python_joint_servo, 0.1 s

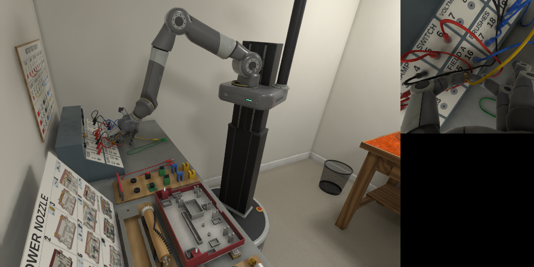R joints 37 59 -1 105 32 -31 122, 551 -455 74, 38 -54 -75, -92 -16 -35, 4, tips 0 -16 158, 30 104 172, 0 11 161, -30 103 173. Torso joints 922. Base. Camera 1078 494 609, -73 -54 -43, -62 79 6
arm.servo_j([0.649, 1.037, -0.023, 1.840, 0.553, -0.537, 2.133])
arm.gripper.move(0.004)
arm.move_thumb(0.000, -0.016, 0.158)
arm.move_index(0.030, 0.104, 0.172)
arm.move_middle(0.000, 0.011, 0.161)
arm.move_ring(-0.030, 0.103, 0.173)
torso.move(0.922)
base.move(0.000, 0.000, 0.000)

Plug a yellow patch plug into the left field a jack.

arm.servo_j([0.639, 1.065, -0.031, 1.805, 0.563, -0.520, 2.122])
arm.gripper.move(0.000)
arm.move_thumb(0.000, 0.004, 0.146)
arm.move_index(0.030, 0.098, 0.175)
arm.move_middle(0.000, -0.016, 0.140)
arm.move_ring(-0.030, 0.099, 0.175)
